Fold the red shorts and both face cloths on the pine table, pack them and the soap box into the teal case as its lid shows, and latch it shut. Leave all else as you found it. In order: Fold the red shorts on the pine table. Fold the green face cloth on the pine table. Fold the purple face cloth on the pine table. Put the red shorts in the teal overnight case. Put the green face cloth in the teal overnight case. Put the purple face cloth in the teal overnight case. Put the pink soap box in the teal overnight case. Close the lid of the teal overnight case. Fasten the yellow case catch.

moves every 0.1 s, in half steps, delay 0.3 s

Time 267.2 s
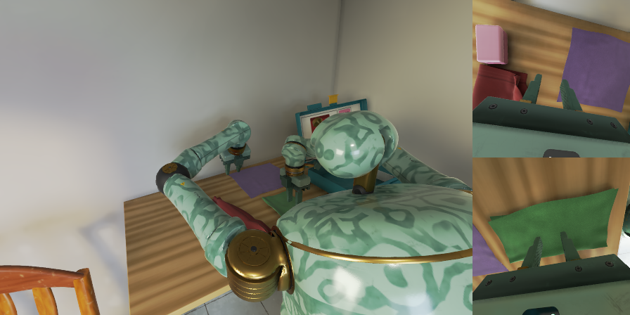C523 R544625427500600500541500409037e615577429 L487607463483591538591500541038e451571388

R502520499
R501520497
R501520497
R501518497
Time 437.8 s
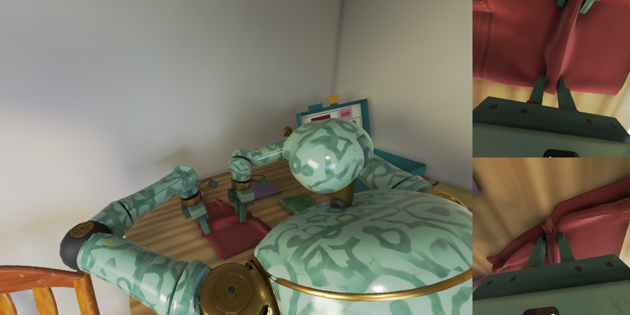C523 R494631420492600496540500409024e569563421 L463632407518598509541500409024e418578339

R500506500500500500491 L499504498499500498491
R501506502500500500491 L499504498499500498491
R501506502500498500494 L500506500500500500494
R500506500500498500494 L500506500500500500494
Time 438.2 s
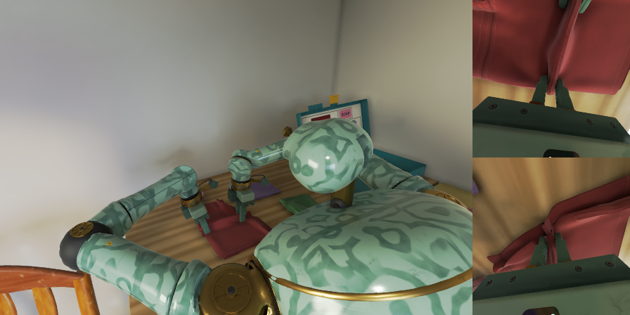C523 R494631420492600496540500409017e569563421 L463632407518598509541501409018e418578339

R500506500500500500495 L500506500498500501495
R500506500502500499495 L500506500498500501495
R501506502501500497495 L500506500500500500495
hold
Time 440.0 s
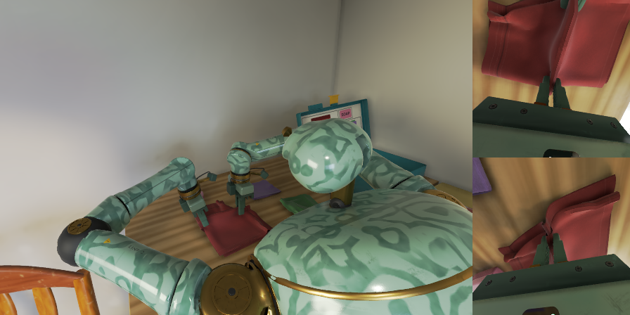C523 R494624420492600497541500409009e570559419 L463625407519598509541500409009e419575338

R501454502 L500454500
R499454503506500501500 L499452503504502502500
R498452504511500503500 L498452504510502505500
R499452506512500504500 L498452504511500507500
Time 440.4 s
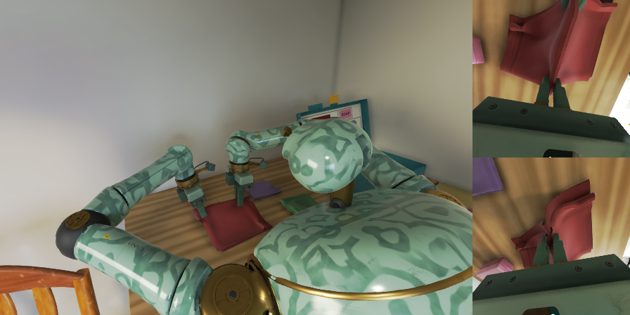C523 R493615420492600497541500409009e570555417 L463616407519598509541500409009e420570338

R498452508511500507500 L497452507510498505500e508472490
R497452511511500507500 L496452509512500504500e505474490
R495452510513500506500 L496452509513500506500e504484495
R492460514516500507500 L492460514516500507500e502490496
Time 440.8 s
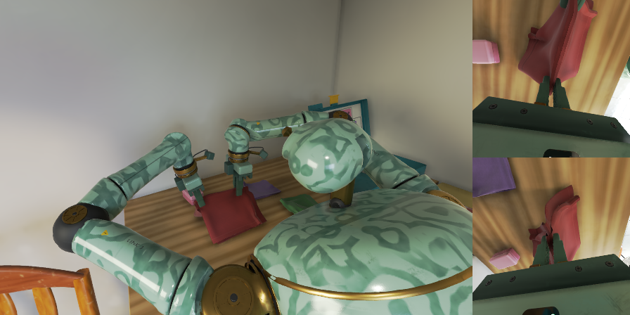C523 R493605421490600501541505409009e571549414 L463606408517598513540506409009e421566338

R491466520519500507500 L491468520519500507500
R490478522521500508500 L490480522520500509500
R490490525521500508500 L490490525522500510500
R488494531520500509500 L487492529522500510500
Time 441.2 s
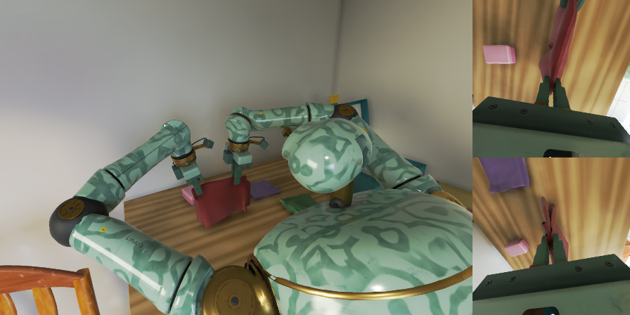C523 R492595423485598511540516410009e572544411 L462596410513597522540516410009e422561336

R487494532520500509500 L487492532520500509500
R487494532520500509500 L487494532519500507500
R487494532517500508500 L487496532519500507500
R486494530516500507500 L487494532516500507500
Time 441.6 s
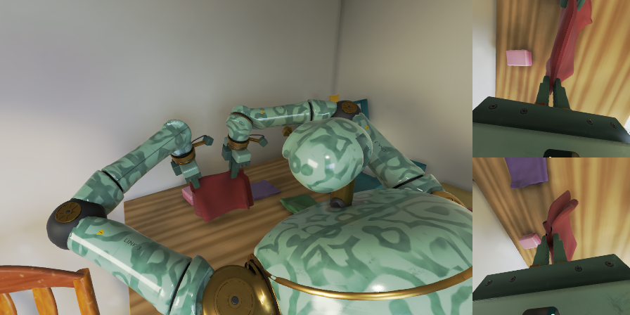C523 R489591430479594527539533414009e573542410 L459592417505592539538534414009e421562336

R488496526513500506500 L489496528513500506500
R493498516508500505500 L493498516509500504500
R499498506504500502500 L498498504
hold
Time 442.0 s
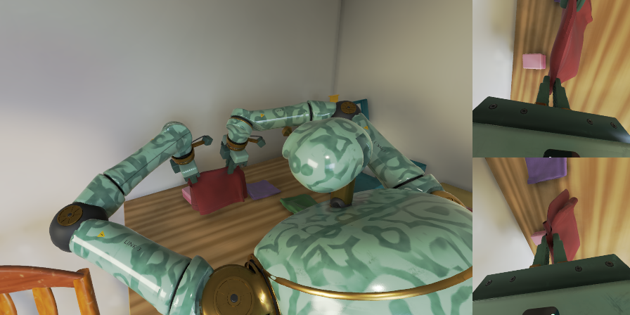C523 R486590437474588539536546419009e572542410 L456591424501587550536546419008e421565337

hold
hold
hold
hold
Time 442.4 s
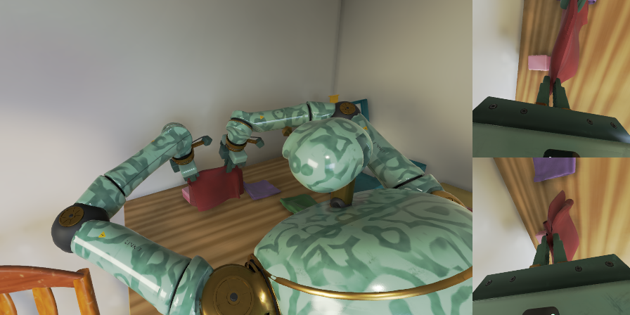C523 R485590439472586542535550421009e572543410 L455591426499585553535550421008e421566337

hold
hold
hold
hold
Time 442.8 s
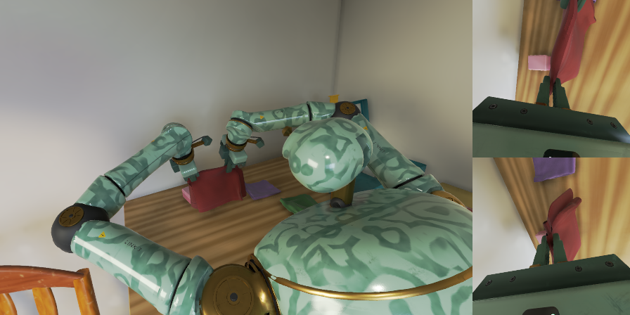C523 R485590439472586542535550421009e572543410 L455591426499585553535550421008e421566337

hold
hold
hold
hold
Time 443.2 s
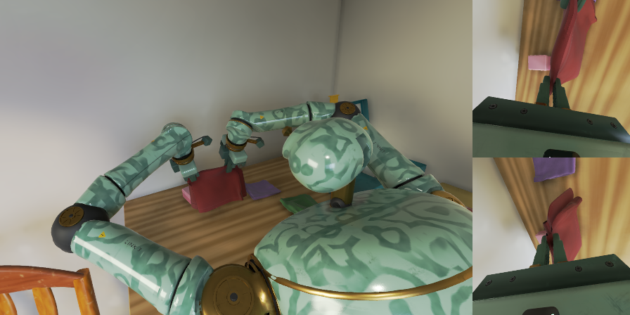C523 R485590439472586542535550421009e572543410 L455591426499585553535550421008e421566337

hold
hold
hold
hold
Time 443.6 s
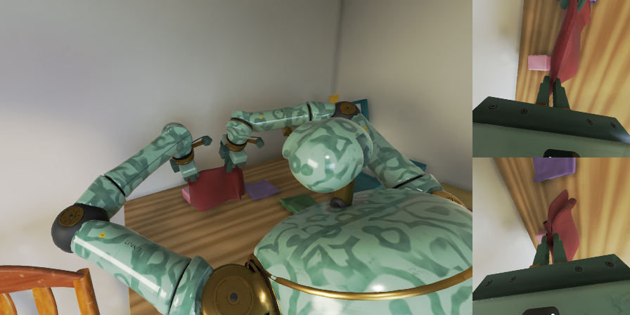C523 R485590439472586542535550421009e572543410 L455591426499585553535550421008e421566337

hold
hold
hold
hold
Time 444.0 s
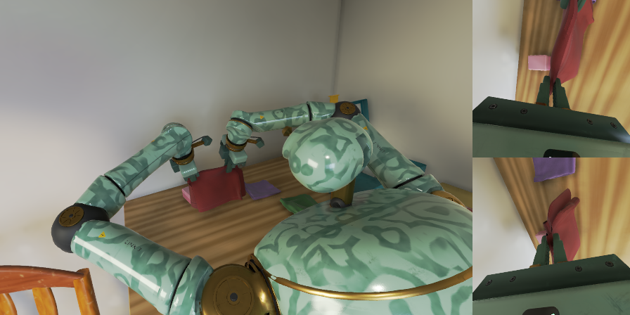C523 R485590439472586542535550421009e572543410 L455591426499585553535550421008e421566337

hold
hold
hold
hold
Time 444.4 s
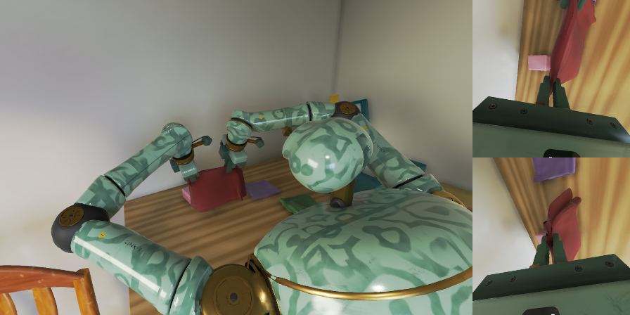C523 R485590439472586542535550421009e572543410 L455591426499585553535550421008e421566337

hold
R502508499 L501508497
R501518497 L501518497
R502524496 L501524497
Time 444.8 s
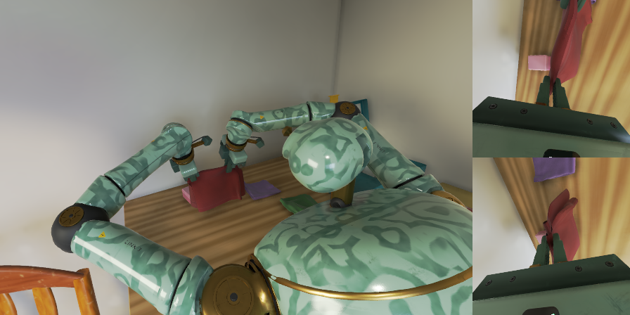C523 R485590439472586542535550421009e572543410 L455591426499585553535550421008e421566337

R503524493e504502502 L501524494
R505526492e504502502 L505526492
R504528491 L504528491
R506526487 L505526485
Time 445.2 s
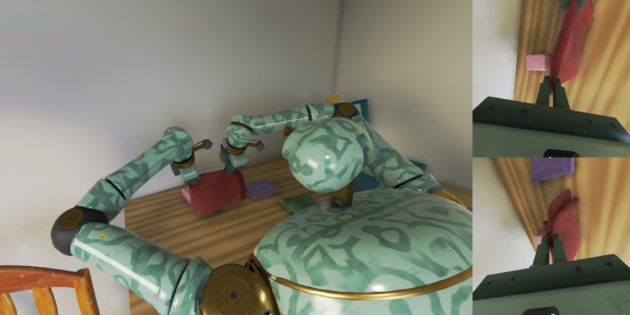C523 R485593439472586542535550421009e572544411 L455594426499585553535550421008e420568337

R509524480 L509524480
R512520474 L510520475
R514518470 L513516471
R515516467 L513516468
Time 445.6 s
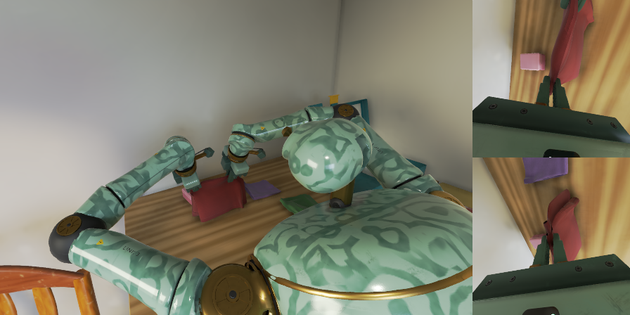C523 R486600438472586542535550421009e573545412 L456601424499585553535550421008e419571335

R515516467 L513518468
R514518470497500499500 L513520468497500499500
R513522471493500497500 L513524471494500499500
R513526471493500497500 L514526473493500497500
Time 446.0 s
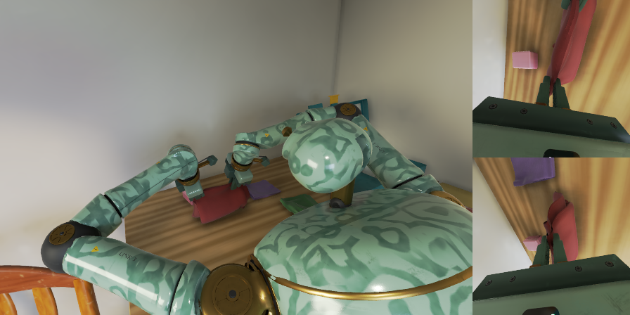C523 R489605431472586542535550421009e575544413 L458605418499585553535550421008e417573332

R513526471493500497500 L511526472493500497500e498500489
R514526473493498497500 L511526472493500497500
R514526473493500497500 L511526472493500497500
R512526474493500497500 L512526474492500498500
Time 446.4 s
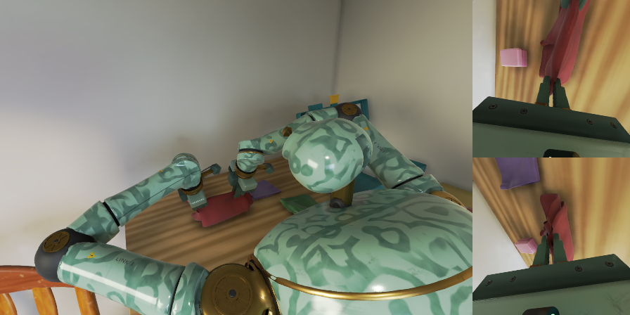C523 R491610425473588540535547419009e575544413 L461611412500586551536547420008e416574329

R512524474493500497500 L510524475492500498500
R512522474493500497500 L512524474493500497500
R512522474493500497500 L511522472493500497500
R512522474492500495500 L509520473493500497500
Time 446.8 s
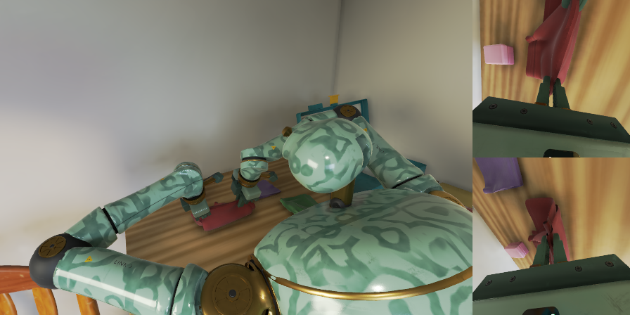C523 R494616420475590535537543417009e575546414 L464617407502588547537543417008e415575327

R513520476491500496500 L510520475491500496500
R511518477493500497500 L511520477
R511516477493500497500 L510518478493500497500
R510516478493500497500 L508514479493500497500
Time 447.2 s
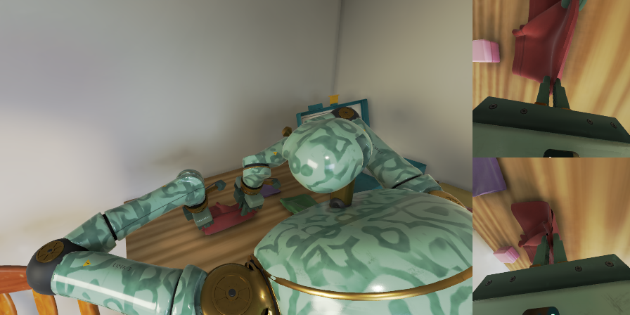C523 R496621414477592531538538415009e575548415 L466622401504591542538538416008e415577325

R510514482494500499500 L507512481494500499500
R505508490 L504508488
hold
hold
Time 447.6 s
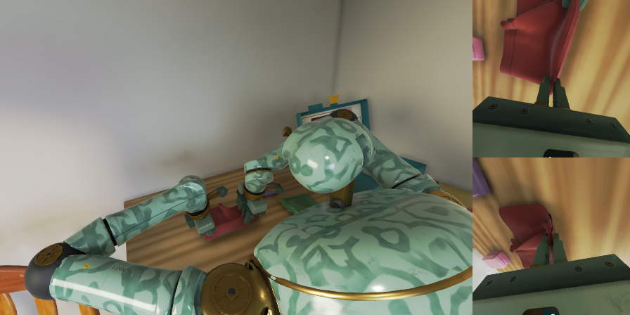C523 R498625409479594526539532414009e575550417 L468626396506592538539532414008e414578324

R502498499
L502498499
R502496499 L502496499
R501484502 L499484503
R500470507 L497470507
R499460510 L498460508
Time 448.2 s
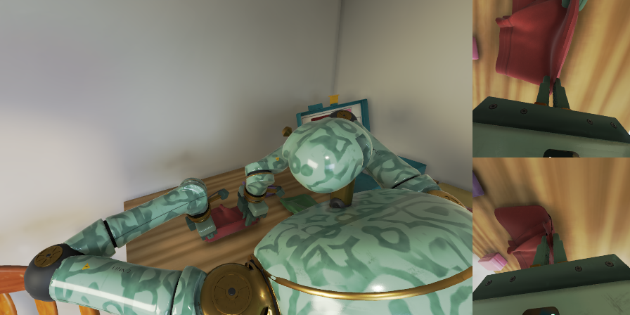C523 R499626408479595525539531413009e575550417 L469627395506593536539531413008e414578324

R499456510 L499456510
R500454512 L499454510
R500450512 L500450512
R501448513 L502448511
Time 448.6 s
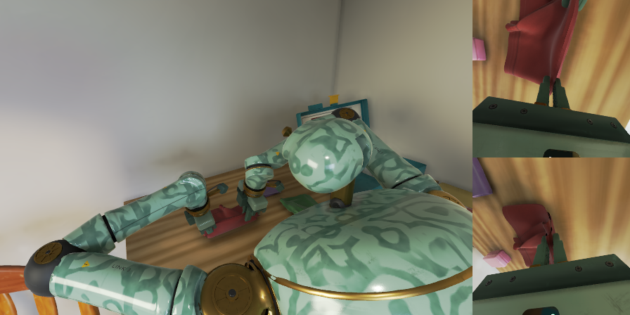C523 R499622409479595525539531413009e576548416 L468623396506593536539531413008e415576325

R504446514 L502446511
R504444514 L503444512
R504444514502500499500 L506444513
R507444512 L507444512
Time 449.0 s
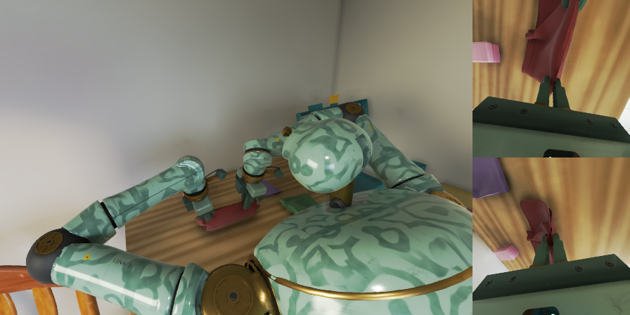C523 R498612412479595524539531413009e579544415 L468613399506593536539531413008e416571327

R510444513 L507446512e516462511
R513446513 L512446512
R514446515 L515448512
R516452514 L516450514
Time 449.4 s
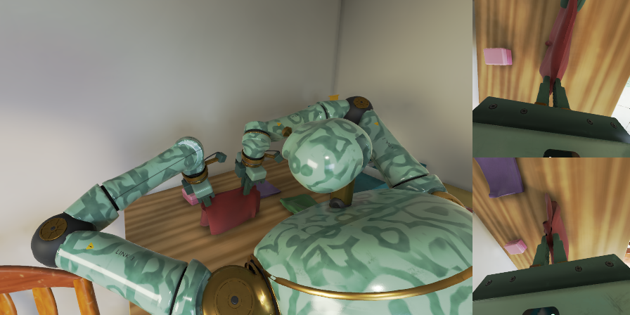C523 R499598415479595525539531413009e582540412 L469599402506593536539531413008e419565330

R516452514e513496499 L516452514
R516454511e511500503 L516454511500500500500
R516460511e511500503 L516460511
R516462511502502499500e511500503 L515462509
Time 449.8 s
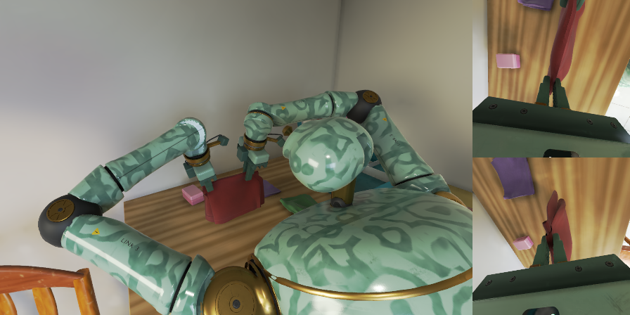C523 R502587418479595524539531413009e586535410 L472588405506593536539531413008e423557333

R515468509 L513468506
R508480505 L509480504
R503492501
hold
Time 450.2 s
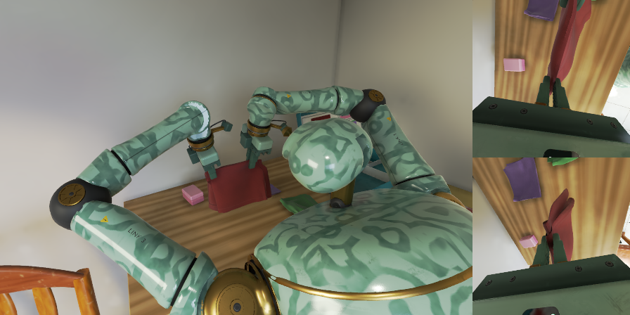C523 R506578421479595525539531413009e588536411 L475579408506593536539531413008e427551337

hold
hold
B501500498
B503498492
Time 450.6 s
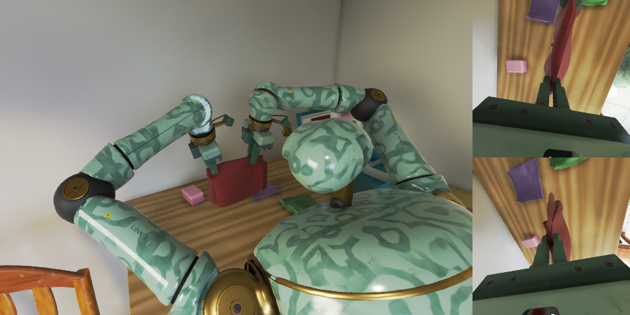C523 R507576422480595525539531413009e589535410 L476577409506593536539531413008e428550337

B506495484
B509493477
B511492471
B513490465
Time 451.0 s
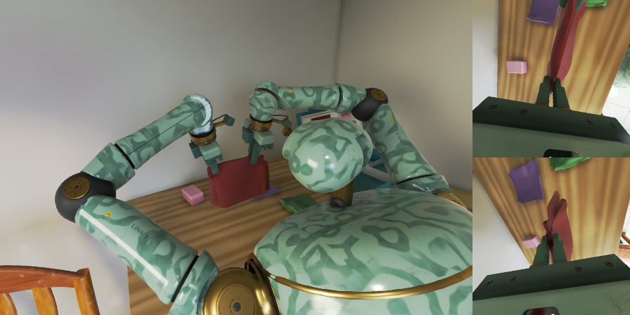C523 R508576423480595525538531413009e590535411 L477577410507593536538531413008e429550339

B515488461
B516487458
B517487457
B517487457
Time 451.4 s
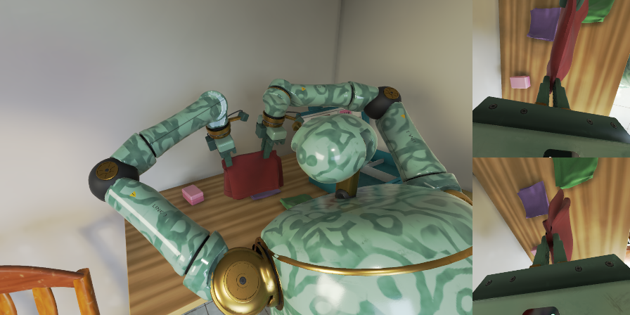C523 R521576433482595527530531410009e602535413 L489577423510593536530531410008e435550356

B516488458
B515489462
B513490466
B511491472
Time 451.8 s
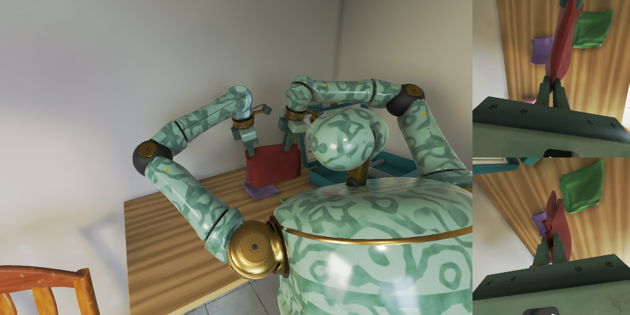C523 R539576444485595529520531407009e620535416 L507577438514593534520531407008e447550381

R500498496500500500500 B508494479
B505496486
hold
hold
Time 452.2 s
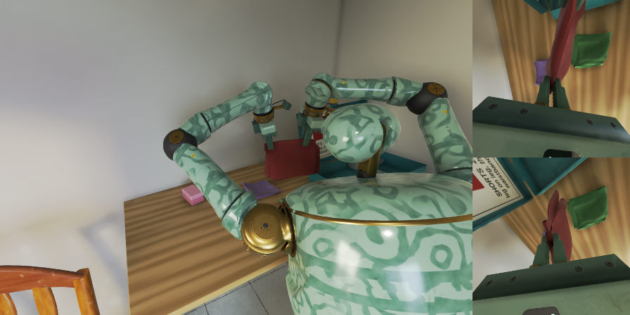C523 R560576454489595530508531405009e634535416 L527577451518593532509531405008e458550399

R499498498
hold
hold
hold
